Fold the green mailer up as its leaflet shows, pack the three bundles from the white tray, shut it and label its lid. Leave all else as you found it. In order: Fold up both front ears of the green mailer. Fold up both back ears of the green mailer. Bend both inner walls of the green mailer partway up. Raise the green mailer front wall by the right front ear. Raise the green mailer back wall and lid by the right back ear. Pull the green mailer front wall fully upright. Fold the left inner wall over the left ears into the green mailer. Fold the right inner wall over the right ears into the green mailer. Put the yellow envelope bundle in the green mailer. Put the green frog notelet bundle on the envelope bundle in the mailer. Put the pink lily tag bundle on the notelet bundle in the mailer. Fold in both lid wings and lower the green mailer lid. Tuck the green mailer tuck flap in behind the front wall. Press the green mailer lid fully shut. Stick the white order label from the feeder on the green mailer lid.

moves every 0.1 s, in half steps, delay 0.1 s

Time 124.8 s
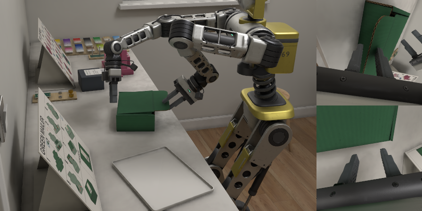C525 R458677631502591458526459413044e510614700 L510679635422563496437422497026e522594595

R514520503 L500504500501500502500
R510510500 L500520500500500507500
R502508499 L503536501500502510500e494552516
R500506500 L497534499500502514500e495564506
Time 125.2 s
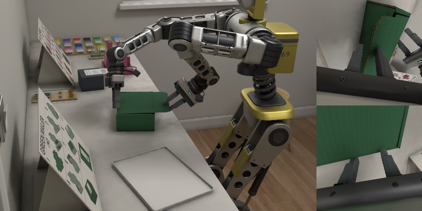C525 R460681631502591458526459413044e510617703 L510682635420560496440420497026e522597597

L493528500500500517500e497558509
Re500500500 L487526499498500518500e500556507
L483524500499500520500e501558497
L477516499499500520500e504556492
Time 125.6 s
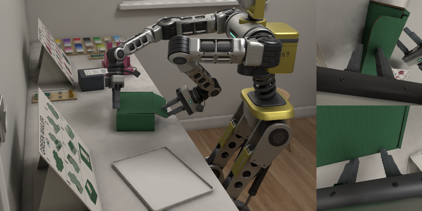C525 R460682631501590457526459413044e510617702 L508687635412548497452412498026e521609599

L474506498499500520500e503540491
R502500499 L476490497500500514500e501514487
L479476498500500507500e498486489
L480468499
